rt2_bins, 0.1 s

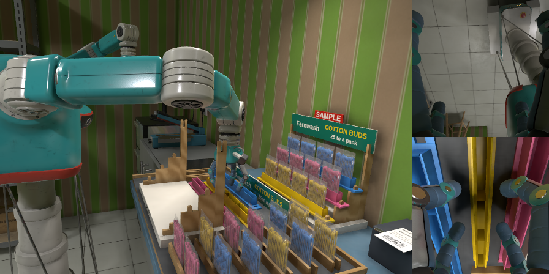R 506 -274 65, 1 0 -100, -64 77 -1, 55, tips 0 -34 123, 35 0 123, 0 34 123, -34 0 123. L 332 269 321, 0 0 -100, 62 -78 0, 126, tips 0 73 123, 73 0 123, 0 -73 123, -73 0 123. Base. Camera 108 -936 372, 43 88 -21, 90 -43 3

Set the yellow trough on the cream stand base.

0 128 127 122 126 129 126 185 128 132 128 124 128 128 128 125 128 131 128 128 128 128 128 128 128 128 0 128 128 128 128 128 128 128 128 128 128 128 128 128 128 128
